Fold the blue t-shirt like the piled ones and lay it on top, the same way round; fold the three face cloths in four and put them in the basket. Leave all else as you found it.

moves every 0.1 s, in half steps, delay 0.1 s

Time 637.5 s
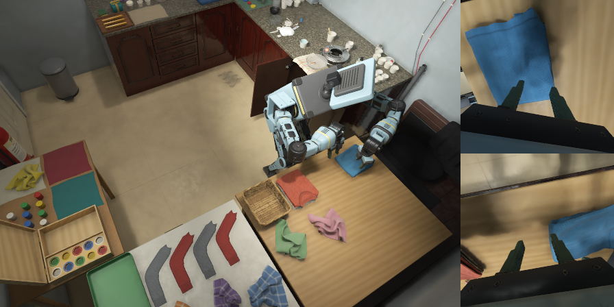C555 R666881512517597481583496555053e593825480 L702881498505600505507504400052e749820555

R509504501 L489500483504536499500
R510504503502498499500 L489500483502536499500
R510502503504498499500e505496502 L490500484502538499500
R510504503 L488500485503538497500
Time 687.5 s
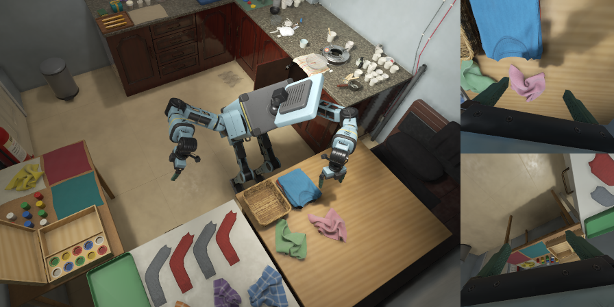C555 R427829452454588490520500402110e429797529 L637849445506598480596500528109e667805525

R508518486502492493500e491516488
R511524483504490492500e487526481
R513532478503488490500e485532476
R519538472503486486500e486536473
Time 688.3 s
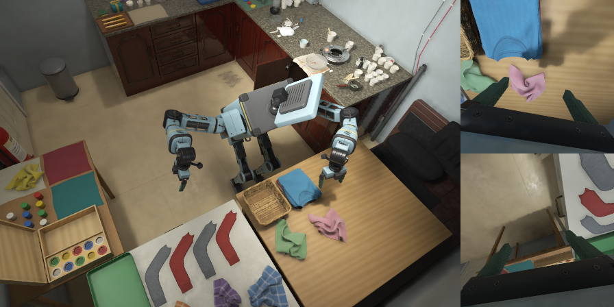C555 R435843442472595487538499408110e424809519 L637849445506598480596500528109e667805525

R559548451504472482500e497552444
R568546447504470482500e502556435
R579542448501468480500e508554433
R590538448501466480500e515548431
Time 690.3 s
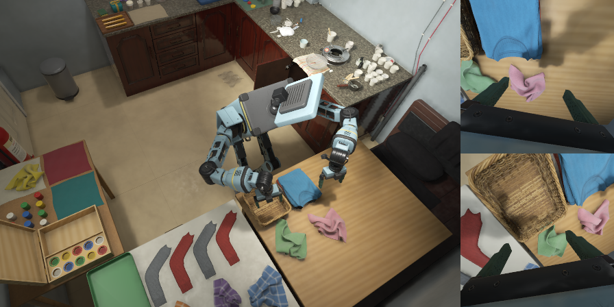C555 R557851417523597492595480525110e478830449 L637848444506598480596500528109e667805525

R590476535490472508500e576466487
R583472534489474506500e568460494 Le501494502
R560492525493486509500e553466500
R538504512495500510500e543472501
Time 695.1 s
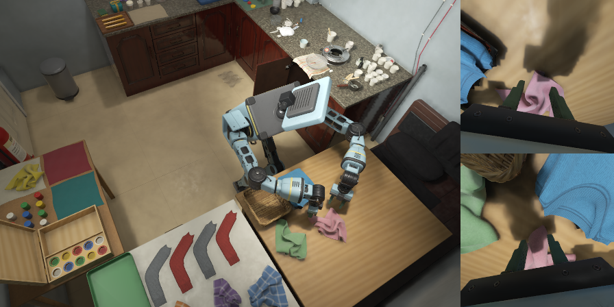C555 R616885417508600495528503596033e538832443 L651884429489596475588497453044e683828516

R513532506500488500500 L488524491500510500500
R508516504500494500500 L494512496500506500500
hold
hold
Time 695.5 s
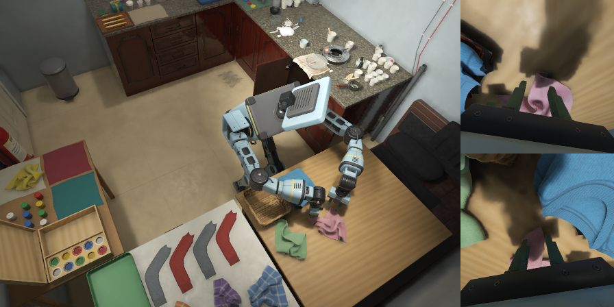C555 R618890418508600495520504598032e541836444 L649888427488596475584497446043e680832514

hold
R502506499 L500504500
R504512499e501498502 L499510498499500498500
R504518499498500501500 L499518496e493496494
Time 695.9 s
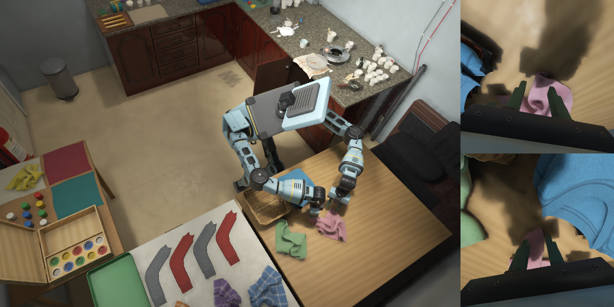C555 R619891418508600495521504598032e541836444 L649889427488596475584497447043e680832514

R505518496 L497520497501500496500e490498491
R505520496496500501500 L499518496
R505522496 L499522496501500497500
R506518498497500499500 L499518498501500497500
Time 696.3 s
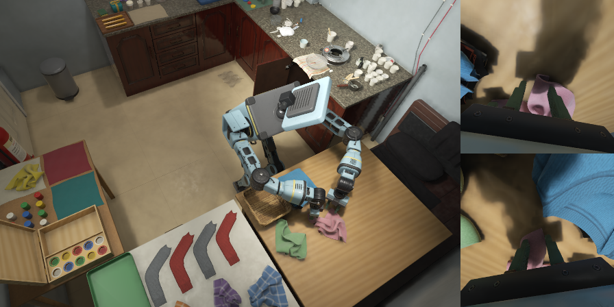C555 R620895417507599493520506598032e542837444 L648893426490596476584495447043e679832513

R504514499 L497514499501500497500
R502508499 L499506498
hold
L500500500
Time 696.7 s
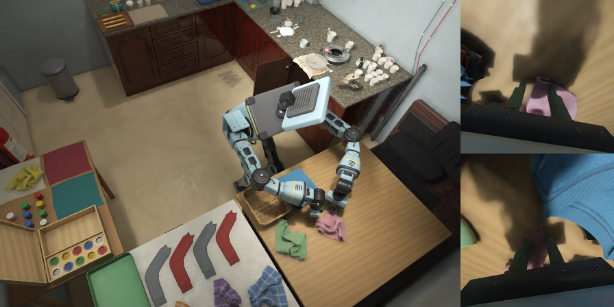C555 R620898417508599492520506598032e543838445 L648896426492597476584494447043e678834512

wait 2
R500502500 L500502500
R500504500 L499504498
R500506500 L499506498
R502506499 L499506498
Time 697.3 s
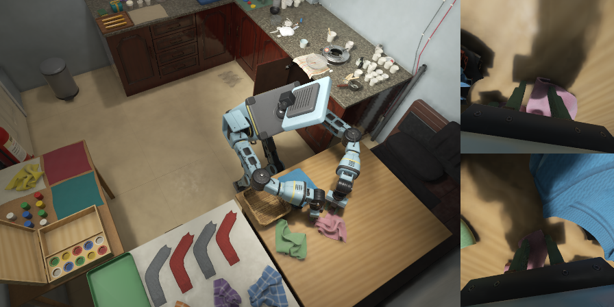C555 R620898417508599492520506598032e543839445 L648896426492597476584494446043e678834512

R502506499 L499508498
R500506500 L499508498
hold
R499506498 L500508500
hold
R499506498500502500495 L502508499500500500495
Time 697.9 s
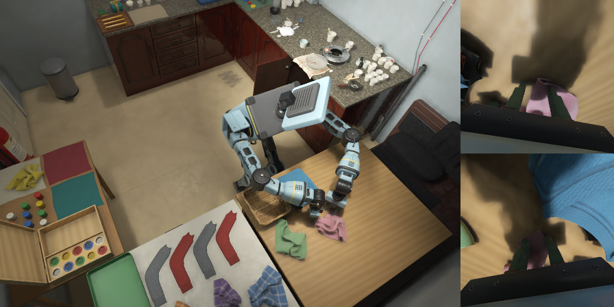C555 R621899417508599492520507598032e543839445 L648897426492597476584494447043e677834511

L503506497
R501506496501500502497 L503506497503500501492
R500506494 L503508497
R498506494500500500495 L504508499500500500495
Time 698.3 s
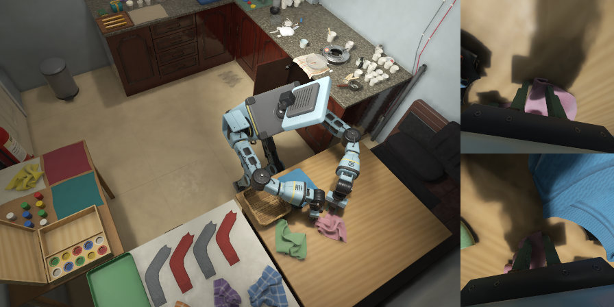C555 R621899417507599492521506598024e544839445 L648897425492597476584493447033e677835511

R497506492 L506508498
R497506492500500500497 L506508498501500502492
L507508495503500501500
R498506494500500500496 L506508498503500501497
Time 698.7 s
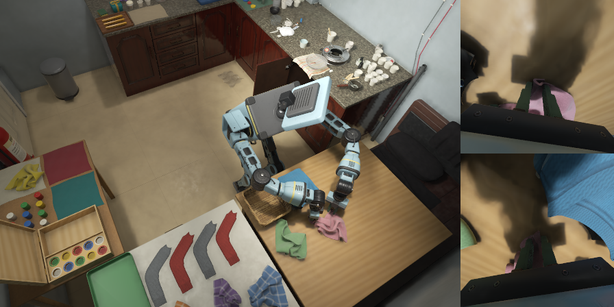C555 R620899416508599492521507598017e544839445 L649897425492597475584493447021e677835511

R497506492 L508508497
R497506492500500500497 L508508497500500500493
R499508492 L507508495
R500506494501500502497 L506508498502500499496
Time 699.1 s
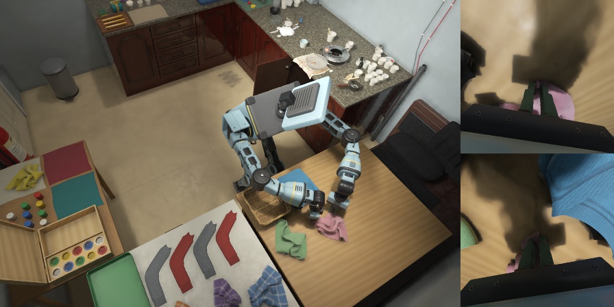C555 R620899415508599492521507598010e544839445 L650897424492597475584494447012e677835511

R498506494 L508508497
R497506492 L506510498
hold
L504508499
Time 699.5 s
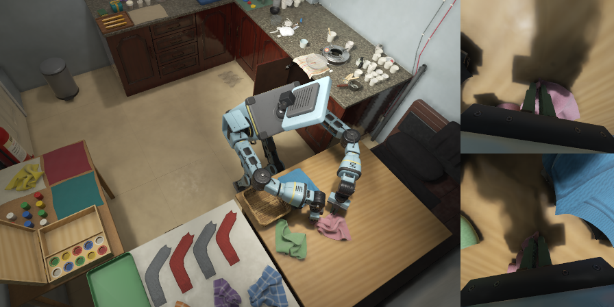C555 R620899414507599492520507598006e544839445 L651896423492597476584494446008e676835511

hold
R499508498
hold
R499506498
hold
hold
hold
R499508498
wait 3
R499506498 L502510499
hold
hold
L503508501
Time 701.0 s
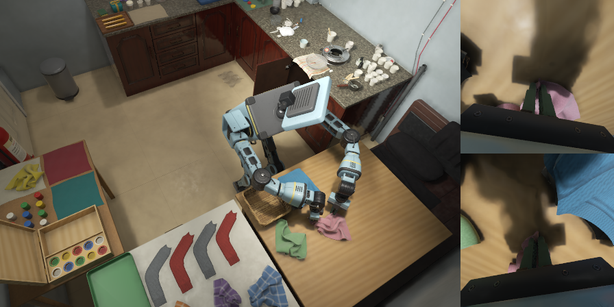C555 R620899414507599492520507598006e544839445 L651896423492597476584494446008e676835510

R499508498
hold
hold
L502510499
R499506498
hold
hold
R499508498 L503508501
hold
hold
L502510499
R499506498
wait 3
R499508498 L503508501
hold
hold
L502510499
R499506498
hold
hold
L503508501
R499508498
hold
hold
R499506498 L502510499
hold
hold
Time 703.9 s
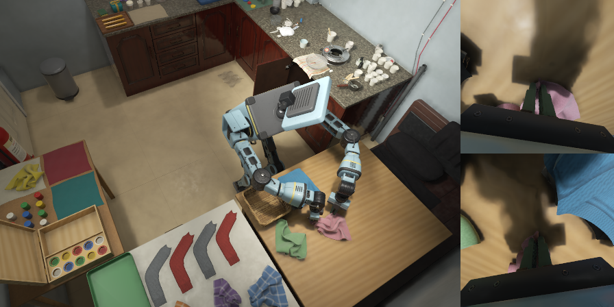C555 R620899414507599492520507598006e544840445 L651896423492597476584493446008e676835510

R499508498
L503508501
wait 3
R499500496498500501500 L504502501502502499500
R499492496498498501500 L507494502501504497500
R497480497498494501500 L508484504501504497500
R497468499496492501500 L508472505501506496500
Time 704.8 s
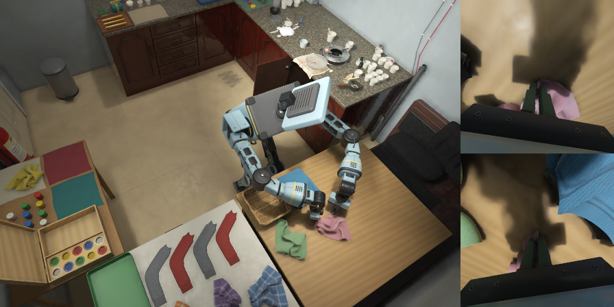C555 R620898413507599491519508598006e544839445 L652896423493597476583493445008e676835511

R497460499494490502500 L510462505502508493500
R497454499494486502500 L513454506502510493500
R497446499494486502500 L514448508501510491500
R497440499494486502500 L516444509501512491500
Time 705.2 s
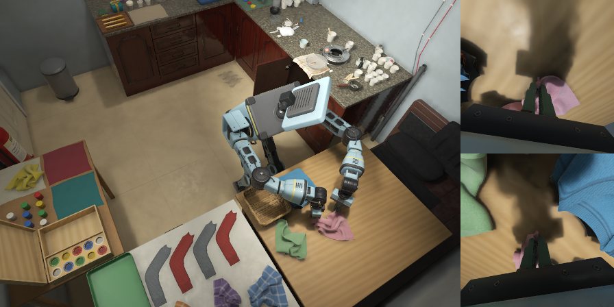C555 R619889413506599488510511599006e543835444 L654887425496597478579490440008e677831511

R498438501492484503500 L516440509500512489500e503460508
R499438498490482502500 L516438509498512490500
R499436498490482502500 L517436511498514490500
R499436498490482502500e492464503 L519438512498514490500
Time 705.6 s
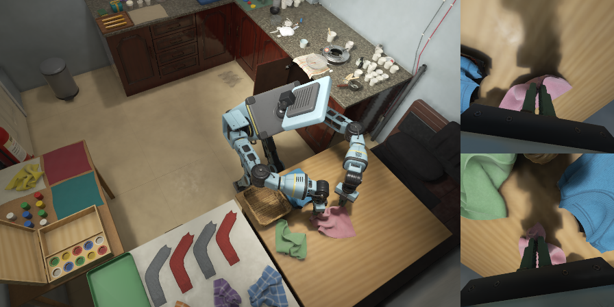C555 R619875413507598482498518598006e542828444 L658874427501597477572483433008e678823514

R501436497490482502500e493460505 L517434513496512489500
R499436496490482502500e496460506 L516434513496512489500
R499434496489482500500 L516432513496512489500
R501434497489482500500 L516432513496512489500
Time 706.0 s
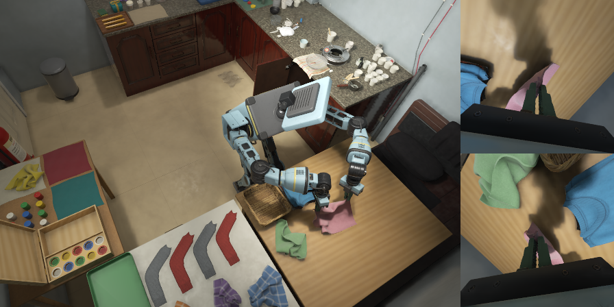C555 R619861412509597476485525596006e541820445 L662859430507596474563475427008e681816517

R501436497492484501500 L516434513497512491500e504466518
R500434500492484501500 L514436514497512491495e502464516
R498436501491488499500 L512436515497510491500e500464517
R496436501491490499500 L509436514497508492500
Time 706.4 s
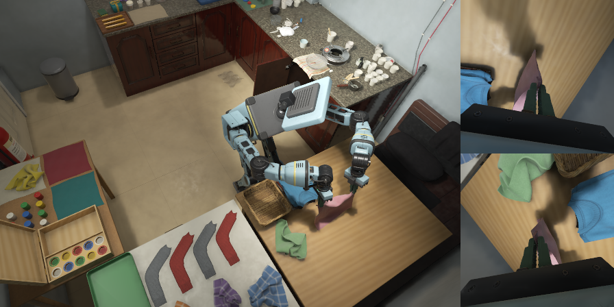C555 R619846412512595471474532591006e540813447 L665845433512595470555469422005e682809521

R495436504494490500500 L509436514498508494500
R496438508494490500500 L512436515497508492500
R496438508494492500500 L510436516495508493500
R495438508491492499500e494464513 L508438516495506493500
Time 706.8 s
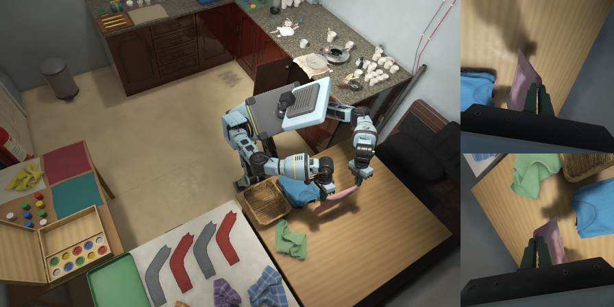C555 R618833413515593467467536587006e539806449 L667831436515593467548464420005e681802524

R493442509493492498500e491466512 L506442517495506493500
R490448508494492500500e493470511 L505448515498506494500
R492456507496494501500 L507456512498506494500
R493464505496496501500 L506464511498504494500
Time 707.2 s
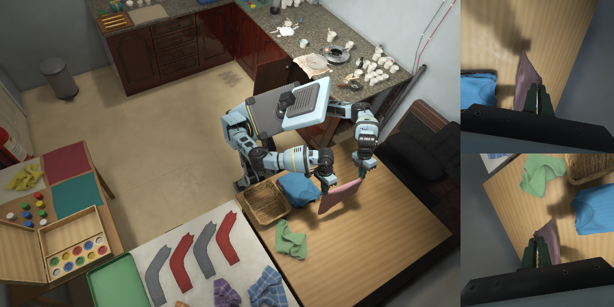C555 R617820415518591463462541583006e538799451 L667819440517592464543460419005e681797528

R494474502496496501500 L505474509
R494482500 L505482507499500496500
R493490498498500501500 L505490502
L505498502501500497500
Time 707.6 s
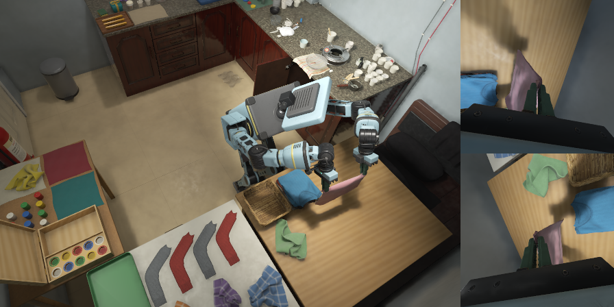C555 R617815416519591462460542581006e538797453 L668814441518591462540458419005e680795529

L504502501
R496502495
hold
hold
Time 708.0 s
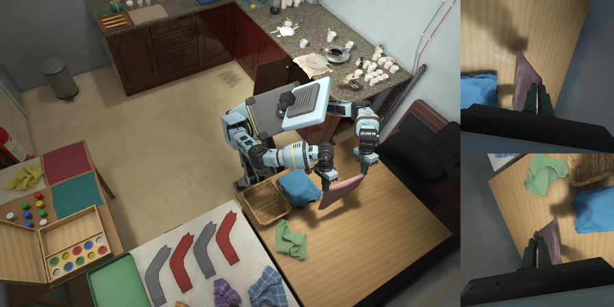C555 R617815416519591462460542581006e538796453 L668813441518591462540458418005e680795529

hold
hold
hold
hold
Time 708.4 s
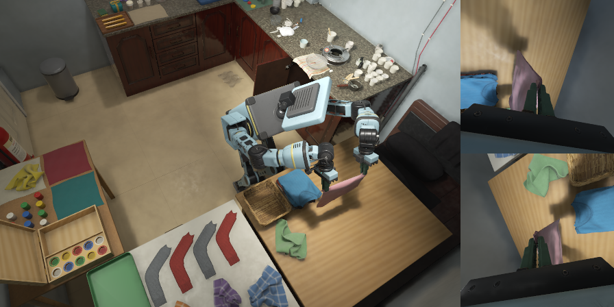C555 R617815416519591462460542581006e538796453 L668813441518591462540458418005e680795529

hold
hold
hold
hold
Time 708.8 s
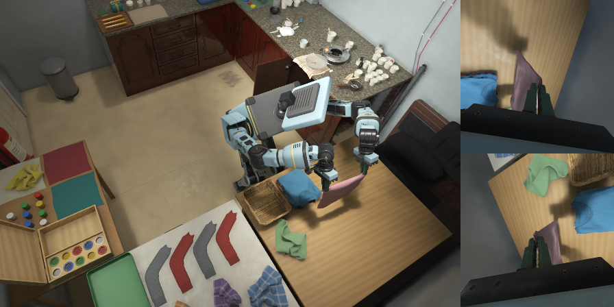C555 R617815416519591462460542581006e538796453 L668813441518591462540458418005e680795529

hold
hold
hold
hold
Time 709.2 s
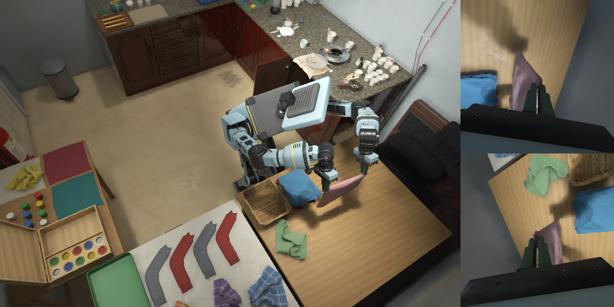C555 R617815416519591462460542581006e538796453 L668813441518591462540458418005e680795529

hold
hold
hold
hold
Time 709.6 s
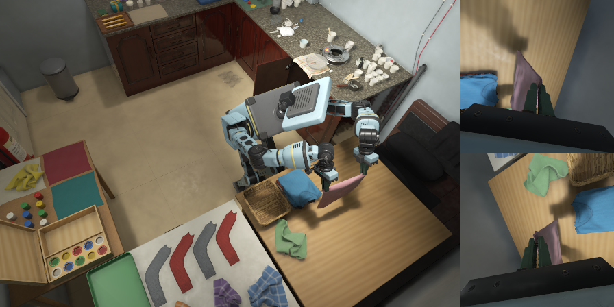C555 R617815416519591462460542581006e538796453 L668813441518591462540458418005e680795529

hold
hold
hold
hold
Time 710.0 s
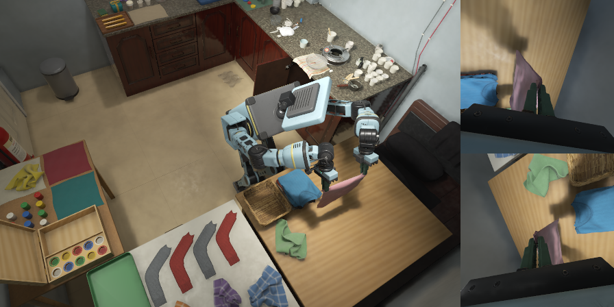C555 R617815416519591462460542581006e538796453 L668813441518591462540458418005e680795529

hold
hold
hold
hold
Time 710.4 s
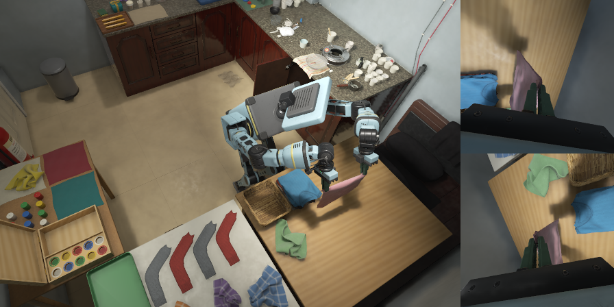C555 R617815416519591462460542581006e538796453 L668813441518591462540458418005e680795529

hold
hold
hold
R497502499 L504502499
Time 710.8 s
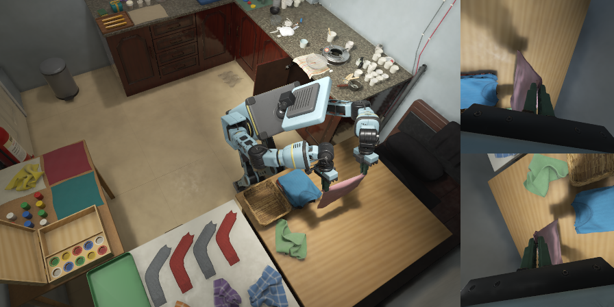C555 R617815416519591462460542581006e538796453 L668813441518591462540458418005e680795529

R500502500 L502502499
R502502499 L499502498499498498500
R502502499 L497502499
hold
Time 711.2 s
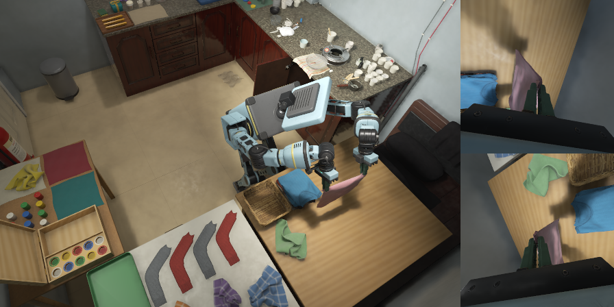C555 R617815417519591462460542581006e538796453 L667813441519591462540458419005e680794529

hold
hold
hold
B500501500
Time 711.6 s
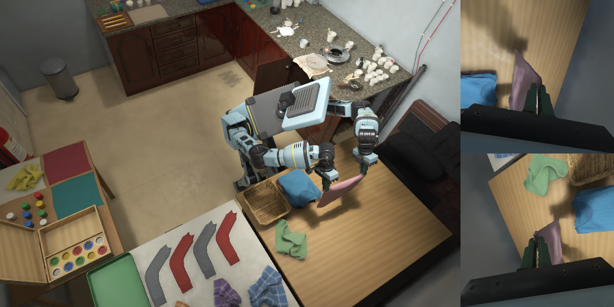C555 R617815417519591462460542581006e539796453 L667813441519591462540458419005e680794529

B499504500
L502500499 B499508500
B498513500
B497517500
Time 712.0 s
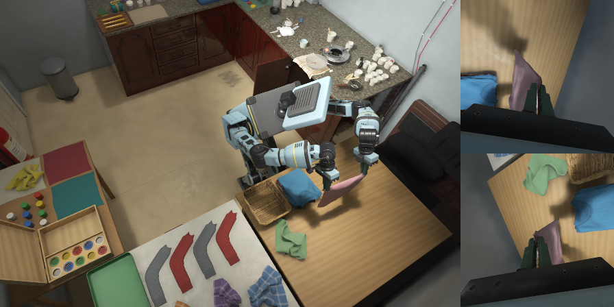C555 R619815418519591462460542581006e540796454 L669813442519591462540458419005e681794530

B497521500
B497525500
B496528500
B495531500
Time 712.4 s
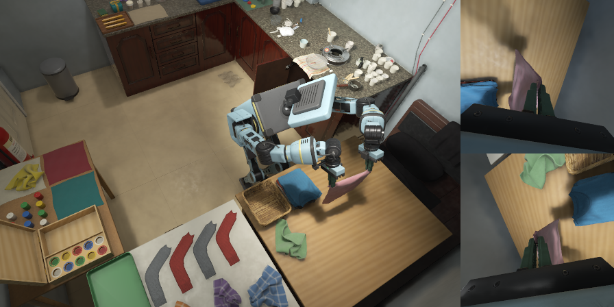C555 R627815423519591462460542581006e547796459 L677813447519591462540458419005e689794534

B495533500
B495535500
B495537500
B495538500
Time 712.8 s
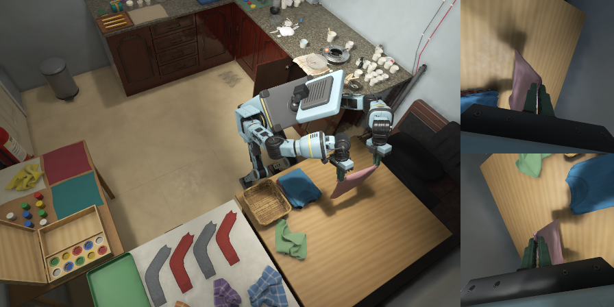C555 R639815432519591462460542581006e559796467 L689813456519591462540458419005e700794543

B495538500
B495537500
B495536500
B495536501
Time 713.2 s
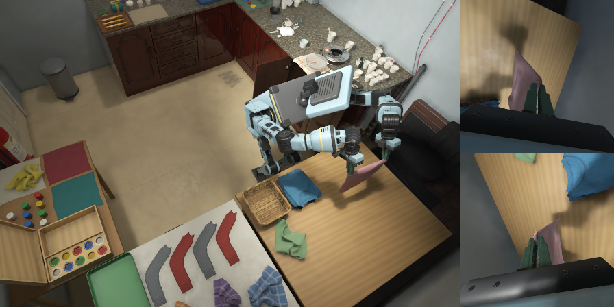C555 R653815441519591462460542581006e573796476 L703813465519591462540458419005e714795552

B495534501
B495532500
B496529500
B496526500
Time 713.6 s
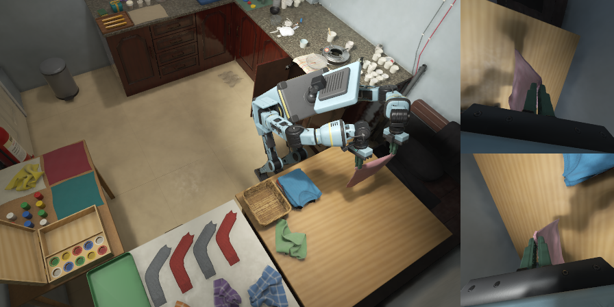C555 R666815449519591462460542581006e586796485 L716813473519591462541458419005e727795560

R499500498 B497523500
B497519500
B498515500
B498511500
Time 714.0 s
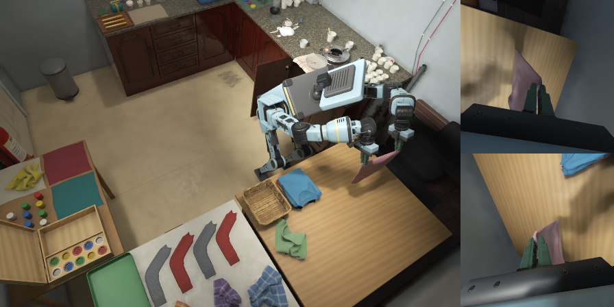C555 R674815455518591462460542581006e594796491 L724814479519591462541458419005e735795566

B499506500
hold
hold
hold
